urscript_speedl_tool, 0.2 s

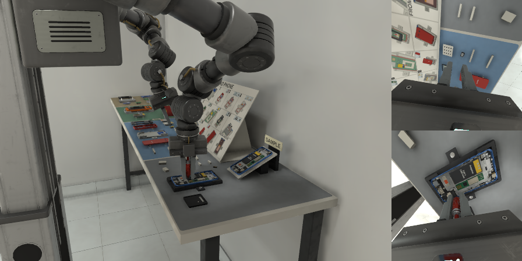R -25 388 818, 0 100 0, 99 0 13, 15. L -95 298 1141, 32 94 15, -90 35 -26, 22. Base. Camera 430, 0 29 96, 100 0 0

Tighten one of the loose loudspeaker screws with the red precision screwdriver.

speedl(in_tool([0.002, 0.000, 0.013, 0.00, -0.01, 0.64]), a=5) # right
rq_move(254) # right
speedl(in_tool([0.000, 0.000, 0.000, 0.00, 0.00, 0.00]), a=5) # left
rq_move(204) # left
set_base([0.000, 0.000, 0.00])
